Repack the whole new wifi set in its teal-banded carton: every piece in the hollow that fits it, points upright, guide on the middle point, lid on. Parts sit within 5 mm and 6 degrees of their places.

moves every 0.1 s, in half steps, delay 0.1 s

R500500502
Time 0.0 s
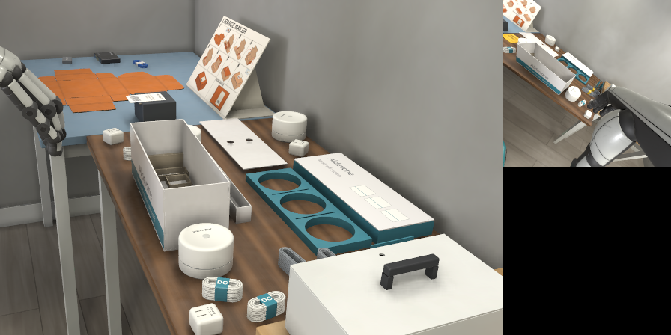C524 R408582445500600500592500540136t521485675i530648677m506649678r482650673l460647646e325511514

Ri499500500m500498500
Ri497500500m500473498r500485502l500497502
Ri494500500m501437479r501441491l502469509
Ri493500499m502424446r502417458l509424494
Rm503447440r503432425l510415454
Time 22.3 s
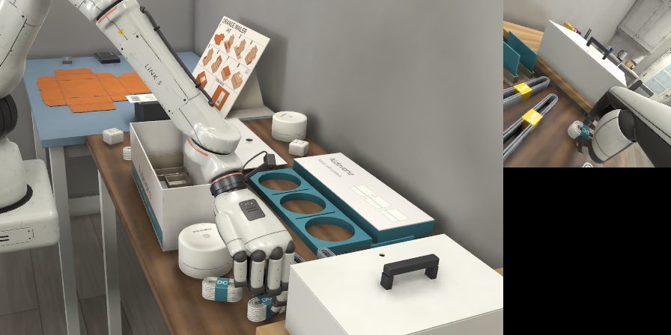C524 R511656459506599489553488416012t521542676i522589678m509561595r486557584l470558576e415523510

R498480500m500500496r500501497l500501497
R498462502
R496440508m500501497r499502498
R492422518498502500500
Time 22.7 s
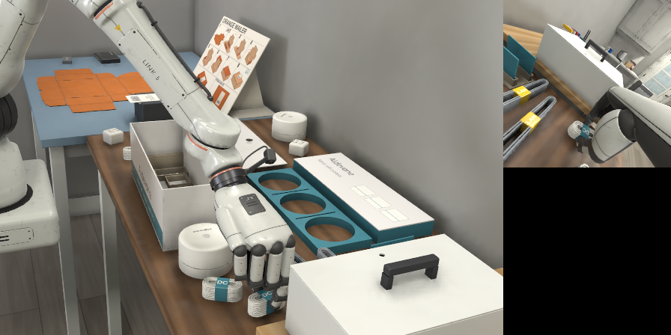C524 R511650460507599489553487416012t521542676i522589678m509561591r486558581l469559573e410521512

R482416536498504498500m500502499r499502499l500501499
R471420556498504496500
R465424566496504496500
R463428570496506496500
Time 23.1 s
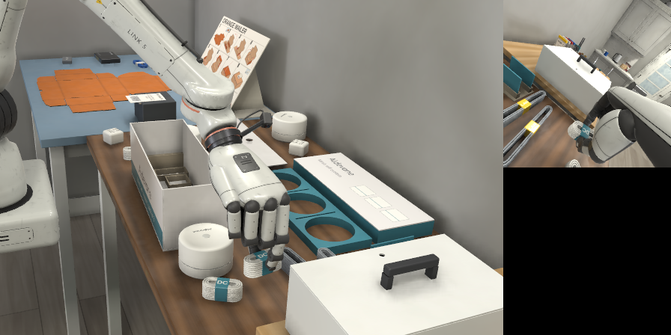C524 R507633468509599487550484415013t521542676i522589678m509563589r485560580l469560572e395514518

R463436576498506498500
R461442582498506498500
R459454586496508496500
R455464591496508496500
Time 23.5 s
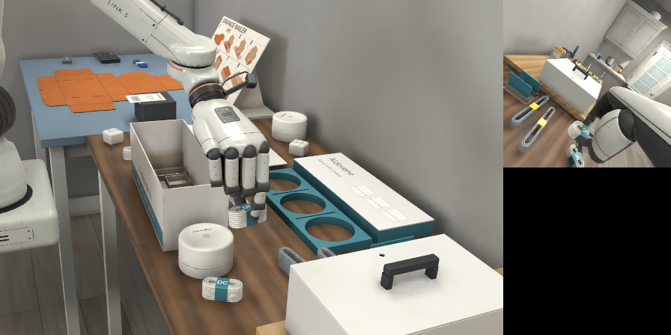C524 R499619485513598483545479413013t521542676i522589678m509563589r485560580l469560572e381511523

R455480593496508496500
R455492593496508498500
R453498597496508498500
R453500595496508496500
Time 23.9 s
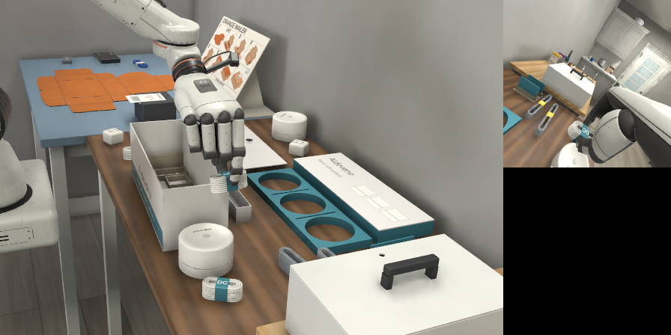C524 R490615505516596477539473412013t521542676i522589678m509563589r485560580l469560572e376511524

R453502595496508496500
R455504595496508498500
R455504595496508498500
R455504593496508498500
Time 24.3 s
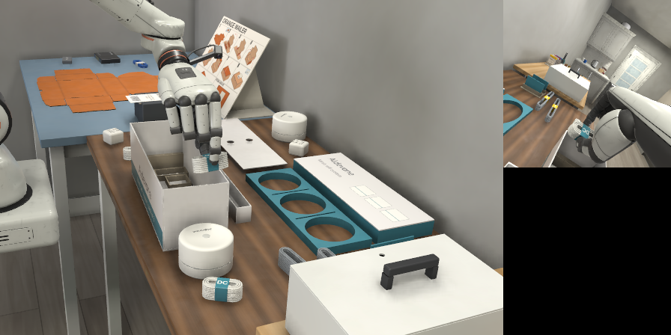C524 R480615526519594472532467411013t521542676i522589678m509563589r485560580l469560572e378511528

R465502572496506498500
R477502550
R488502528500502500500
R494500514
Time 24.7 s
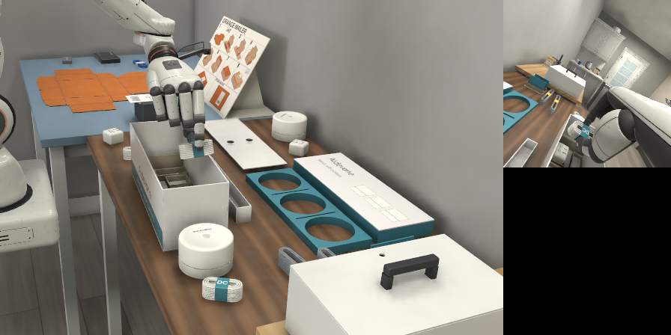C524 R473615540520593468528463411013t521542676i522589678m509563589r485560580l469560572e381512532

R496498506t502512497m500501499r500501499
hold
R500500500
hold
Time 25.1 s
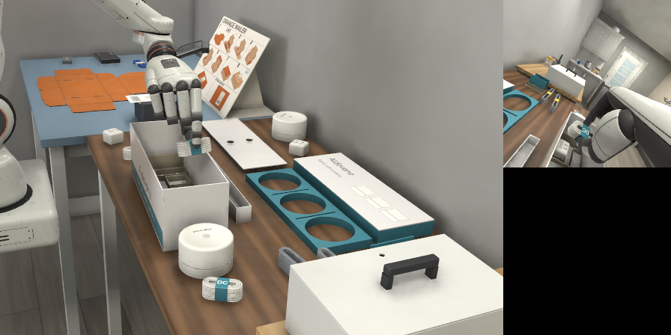C524 R473615541520593468527464411014t522542676i522589678m509564589r486561579l469560572e382512533

hold
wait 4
R500500496
hold
hold
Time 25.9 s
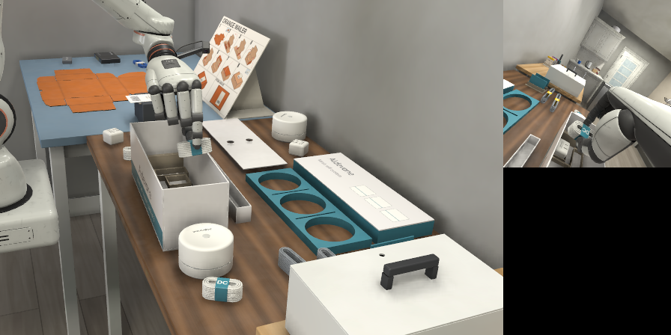C524 R473615541520593468527464411014t522542676i522589678m509564588r486561579l469560572e382512533

hold
R498518498500502502500
R500542496500502506500
R500564496
R500576498
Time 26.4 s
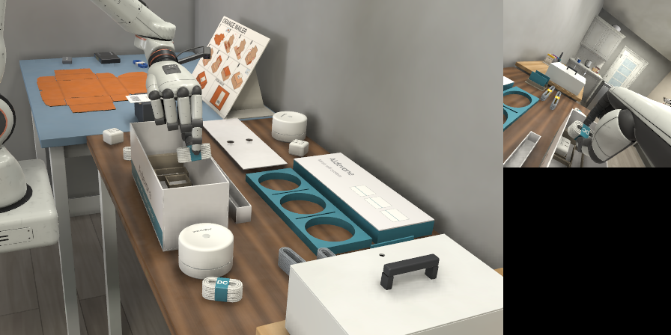C524 R473622541517593468527464411014t522542676i522589678m509564588r486561579l469560572e386513537

R498582500
R498580500
R498574498
R500562498
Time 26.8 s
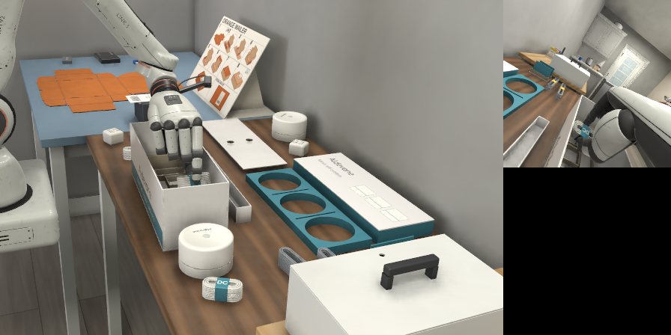C524 R473640541517593467527464411014t522542676i522589678m509564588r486561579l469560572e396517545

R500546498
R498528498
R496516500
R496510500
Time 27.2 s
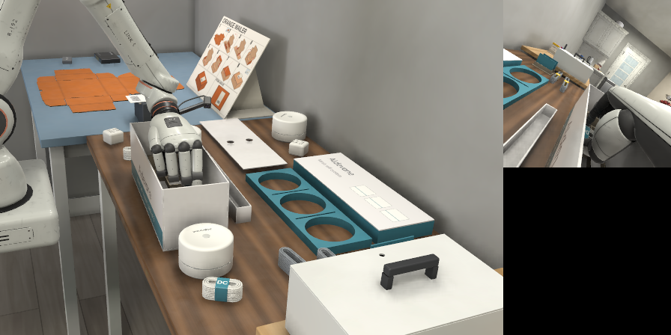C524 R473649541517593467527464411014t522542676i522589678m509564588r486561579l469560572e400520549

R498508500500500502500
R498506500500502504500
R502506498498502506500
R504508496498502508500t501509498i501492498
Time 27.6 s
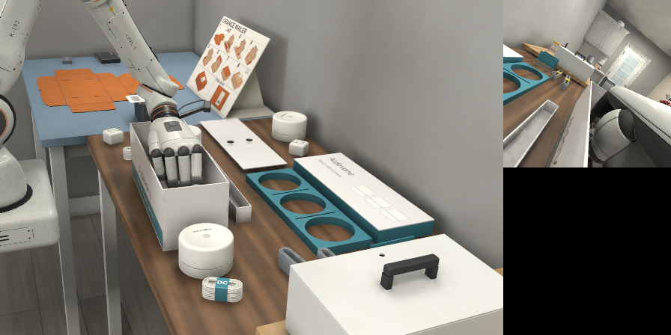C524 R472651541515593467527464411014t522542676i522589678m509564588r486561579l469560572e402521550

R502506496498502506500t500503499i500497499
R500502498t500499500i500501500
Rt500499500i500501500
Rt500498500i500502500
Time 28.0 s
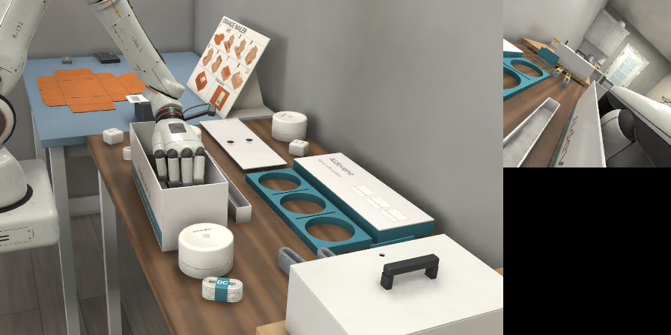C524 R473652541511593466527464411016t522540676i522590678m509564588r486561579l469560572e403522551

Rt500498500i500502500
Rt500496500i500503500
hold
hold
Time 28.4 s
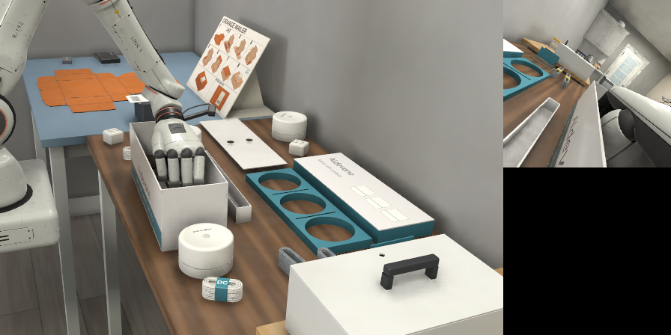C524 R473652541512593466528464411019t522538676i522593678m509564588r486561579l469560572e403522551

Rt500497500
Rt500497500
Rr501500500l499500500
Rt500496501
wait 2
R500480500r499500500l501500500
R500458500t500496501
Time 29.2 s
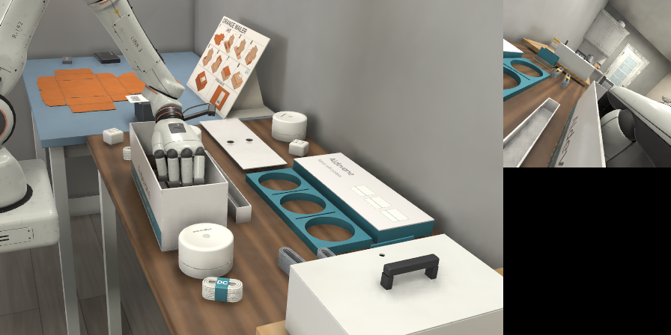C524 R473651541511593466528464411023t522535677i522594678m509564588r487561579l468560572e402522550

R498432498t500501500i500502500m500499505r499499502l501500502
R498412498t500503500m500497510r500499505l501497506
R498402498i499501500m500497511r500496507l502495506
R500402498t499502500m500497506r500498509l501498505
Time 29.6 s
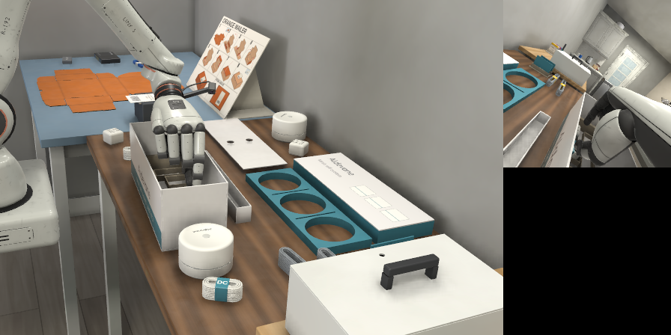C524 R473633541512593466528464411021t522536677i522596678m509561598r486559584l469556577e393516542

R502402488500502502500m499499505r500500506l501500502
R506412474504504502500r500500506l501500502
R517440440510510504500r500500503l500500502
R525478406516516504500m500501502r500500503l500500502
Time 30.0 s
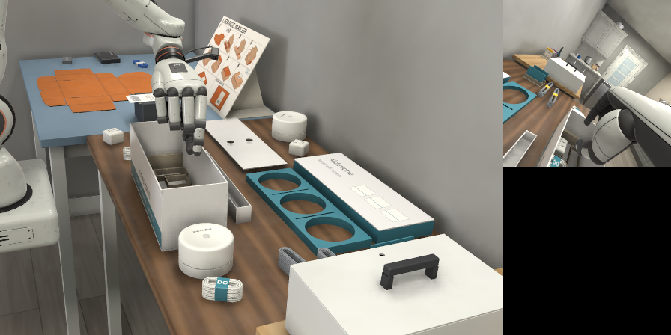C524 R474616535508595470525469408020t521537677i521596678m509560602r486557592l470556580e383512532

R531494390518518504500m500501502r500500502l500500502
R531496388520518504500m500501502l501500502
R531498386520518502500m500501502l501500502
R529500388518518500500m500501502l501500502
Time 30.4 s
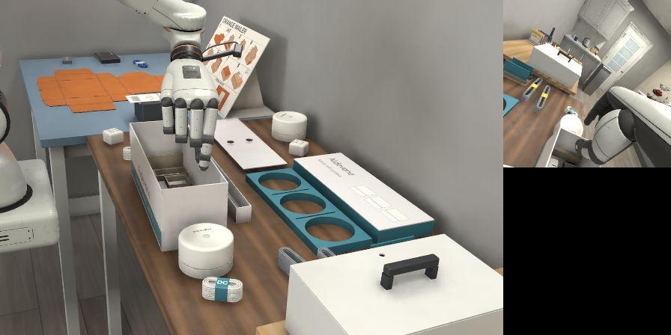C524 R481615512501599486514485402020t521537677i521596678m509561604r486557594l470556583e381511526

R527508390518518500500
R527522392518518500500m500501501
R527538396518518500500
R525552402516516498500
